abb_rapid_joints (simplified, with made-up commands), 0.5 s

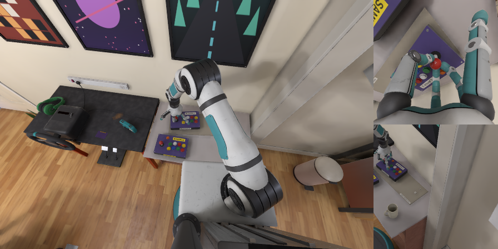R joints -31 59 88 1 33 37, 551 302 85, 0 1 -100, 99 -12 0, 20, tips 0 -18 145, 98 -32 142, 11 14 146, -10 15 146, -98 -32 141. Torso joints 696. Camera 7 193 970, 48 3 -87, 6 -100 0
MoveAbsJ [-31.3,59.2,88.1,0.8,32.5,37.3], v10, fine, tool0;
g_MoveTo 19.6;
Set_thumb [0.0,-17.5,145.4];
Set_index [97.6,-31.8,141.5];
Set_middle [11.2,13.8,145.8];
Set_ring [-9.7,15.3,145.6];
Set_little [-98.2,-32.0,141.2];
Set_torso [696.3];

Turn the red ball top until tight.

MoveAbsJ [-31.4,59.3,88.2,0.2,32.3,71.4], v10, fine, tool0;
g_MoveTo 4.8;
Set_thumb [1.0,6.5,129.4];
Set_index [100.0,-32.6,139.6];
Set_middle [-3.2,-4.3,131.8];
Set_ring [-0.1,-4.5,132.6];
Set_little [-99.5,-32.5,140.6];
